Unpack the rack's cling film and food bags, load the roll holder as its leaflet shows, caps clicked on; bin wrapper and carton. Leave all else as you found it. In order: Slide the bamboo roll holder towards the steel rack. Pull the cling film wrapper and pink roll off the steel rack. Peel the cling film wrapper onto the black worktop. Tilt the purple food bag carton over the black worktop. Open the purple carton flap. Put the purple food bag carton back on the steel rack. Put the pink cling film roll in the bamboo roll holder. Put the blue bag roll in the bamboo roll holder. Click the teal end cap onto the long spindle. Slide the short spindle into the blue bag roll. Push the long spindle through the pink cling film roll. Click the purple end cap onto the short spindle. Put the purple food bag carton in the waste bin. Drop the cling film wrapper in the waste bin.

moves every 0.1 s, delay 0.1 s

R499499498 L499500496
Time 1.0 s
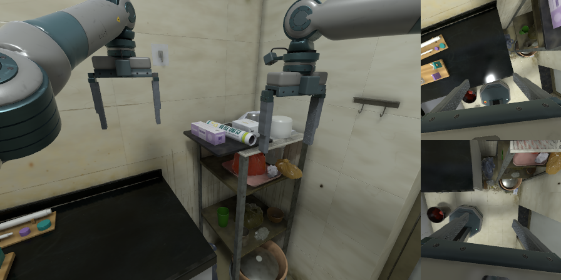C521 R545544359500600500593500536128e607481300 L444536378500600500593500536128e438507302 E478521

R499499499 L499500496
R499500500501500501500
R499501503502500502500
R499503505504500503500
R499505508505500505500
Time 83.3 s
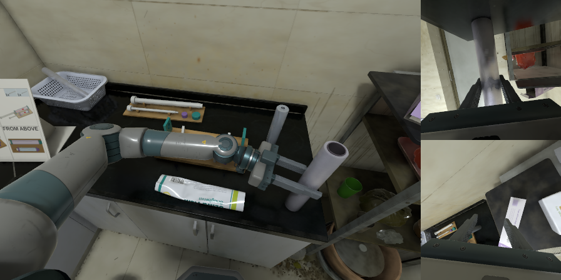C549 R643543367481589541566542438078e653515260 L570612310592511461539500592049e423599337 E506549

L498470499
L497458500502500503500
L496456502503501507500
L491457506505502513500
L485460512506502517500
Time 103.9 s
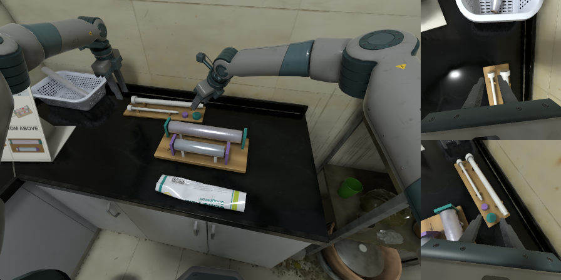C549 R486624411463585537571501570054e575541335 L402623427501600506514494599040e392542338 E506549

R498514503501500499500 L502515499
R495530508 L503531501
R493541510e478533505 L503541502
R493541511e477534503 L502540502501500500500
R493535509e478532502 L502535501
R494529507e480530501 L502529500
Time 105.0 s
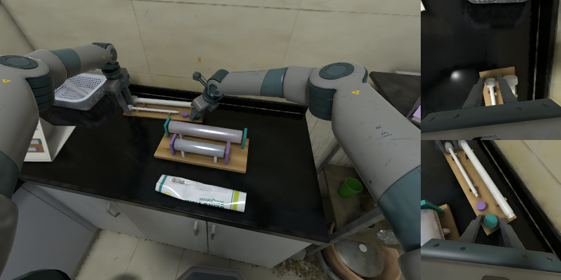C549 R482644417464585537571500570054e565557336 L403643428501600507514493599040e397554340 E506549

R500499499500500500460 L501498498500500500460
R500499499500500500460
R500499499500500500461
hold
hold
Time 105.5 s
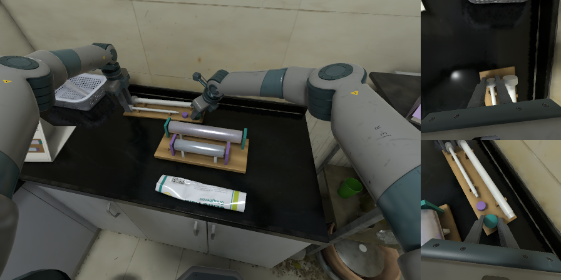C549 R482644417464585537571499570039e565557336 L403643428501600507514493599026e397555340 E506549

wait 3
L501497497
hold
hold
L501498498
hold
hold
R501484497 L501493498
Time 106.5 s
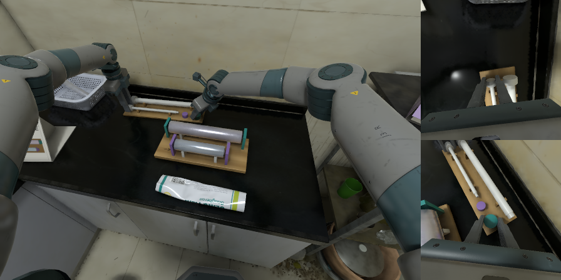C549 R482644417464585537571499570039e565557336 L403643428501600507514493599026e397554340 E506549

R501469495500501501500 L501488498
R503456488498503504500e516473500 L501484497
R506452478495506507500e526468497 L501482497
R509450467493510511500e538467494 L501483497
R512450459491512514500e545468491 L501483498
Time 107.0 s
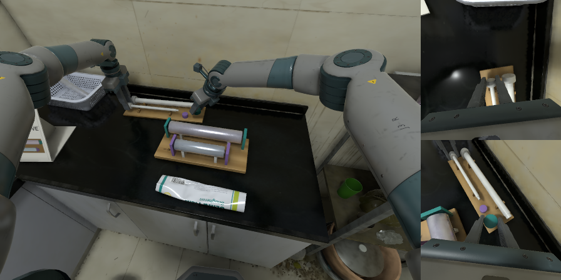C549 R482632414462585537574503568039e570548336 L403639428501600507515493599026e396552340 E506549

R515452454489514516500e550470487 L501483498500500499500
R518454453489514517500e552474484 L501482497
R521458452489514517500e554480481 L502481494499501498500
R524461452489513518500e558486477 L503479492498502497500
R527465452489513518500e558489474 L504479487497503495500
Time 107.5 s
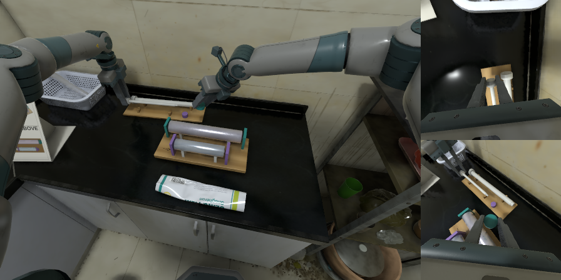C549 R488612396451580535582529550039e591533330 L403632428502600506515493599026e394548339 E506549

R530469452489513518500 L504481483497503495500
R533473453490513518500 L503484479497504495500
R535476454490513519500 L501486477497504496500
R537480456490513519500 L501488475497503496500
R539484457490513519500 L501491475498503497500
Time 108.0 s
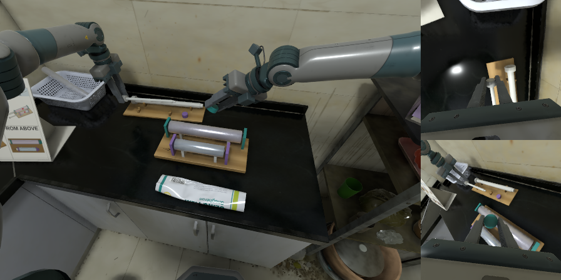C549 R501599377438570536578556527039e617530316 L404625422509600502519496598026e388544336 E506549

R540489459490513519500 L500493474498503498500e481492487
R542493461491513519500 L499495474498503498500e482493487
R542497465491513519500 L499496474499503498500e481493486
R543501467491512519500 L499497474499503499500
R542506471491512519500 L499499474499503499500
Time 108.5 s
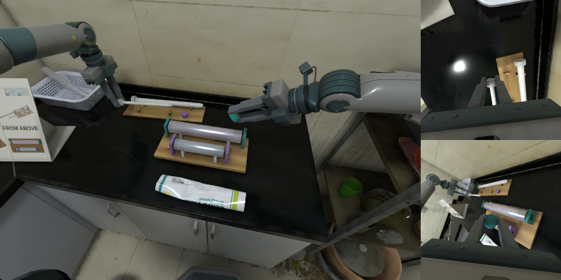C549 R518595361428556540563578504039e642541296 L403623411512599499524498597026e377540329 E506549

R541511475491512519500 L499501474499503500500
R540515481491513519500 L499502474499503500500
R538520486490513518500 L498503474499503501500
R535526493490513518500 L499504475500503501500
R531530499490512518500 L499506476500503502500
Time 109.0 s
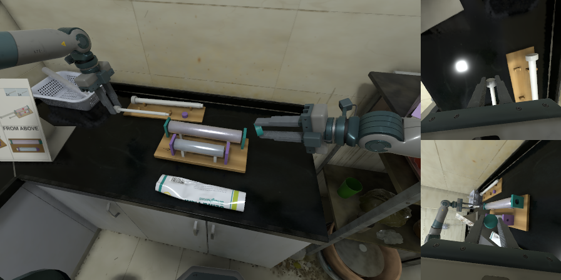C549 R536600351422541548538591483039e656555271 L402623401511599498528499596026e369538323 E506549

R525537509489512517500 L499508477500503502500
R519542518489512517500 L500510478500504503500
R510547528488513516500 L500513479501504504500
R503550536488512515500 L501515481501504505500
R495550543488511513500e477552526 L503516485501504505500
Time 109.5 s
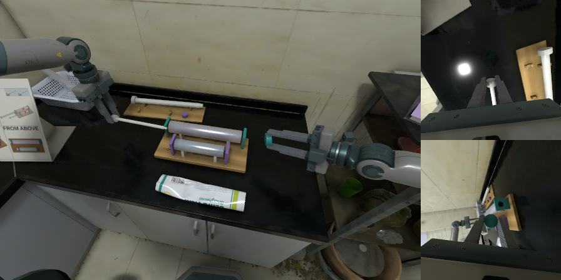C549 R545616356422529556509593463039e657566265 L402627392507600498533499594026e363538318 E506549

R490547545489510511500e474546531 L503516490501504506500
R491532533493507507500e479535522 L502512494
R496516518e488520511
hold
hold
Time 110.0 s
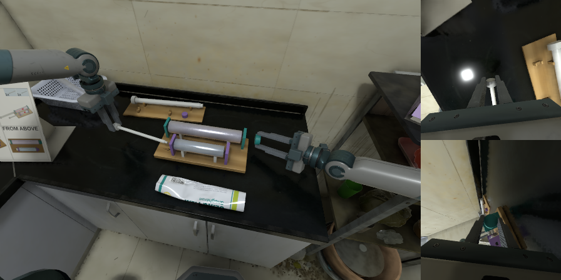C549 R542633371425526561490587451039e649582274 L403634387500600499537501593026e363539317 E506549

hold
hold
hold
R499499499
R498499499 L500499500
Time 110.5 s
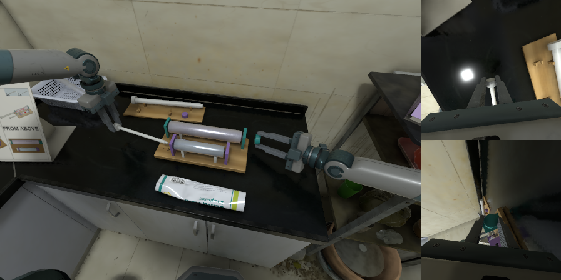C549 R543633371426526561490587451039e649583274 L403634388500600499537501593026e363539317 E506549

L500500500
hold
hold
hold
L506498496501500501500
L511499494
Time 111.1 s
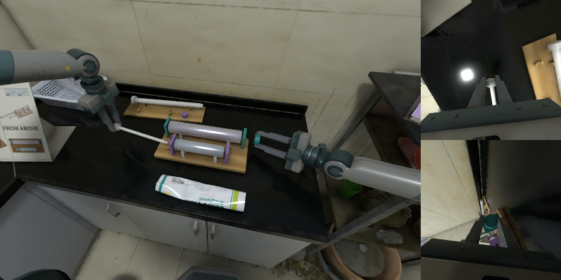C549 R542633372426526561490587451039e649584274 L403634388500600499537501593026e363539318 E506549

L514499494
L514499495e506496505
L511499494
L508499493
L509499492
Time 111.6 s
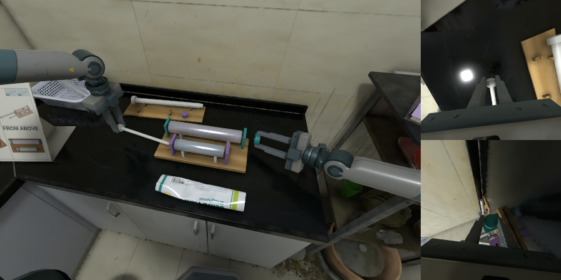C549 R542633371426526561490587451039e649584274 L407634386499600500537500593026e364538318 E506549

L509498493
L507498491500497499500
L504498487500494499500
L501498483500491499500
L500498482500490499500
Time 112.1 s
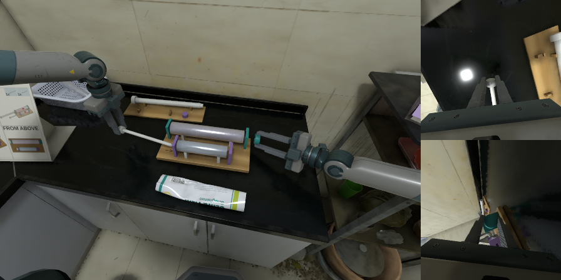C549 R542633371426526561490587451039e649584274 L409634383499600501534500594026e363537317 E506549

L499499482499489499500
L499499483499489499500
L499499487
L500499492
hold
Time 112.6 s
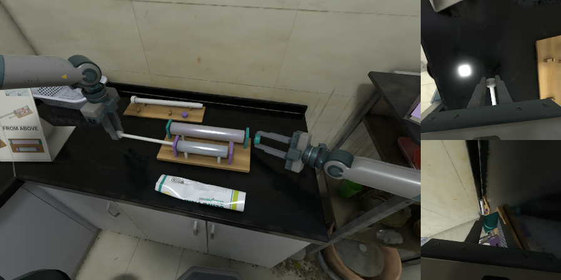C549 R542633372426526561490587451039e649584274 L408634377499600500521500598026e359537313 E506549

hold
hold
L497498494500498500500
L493498490500496500500
L490498486500495500500
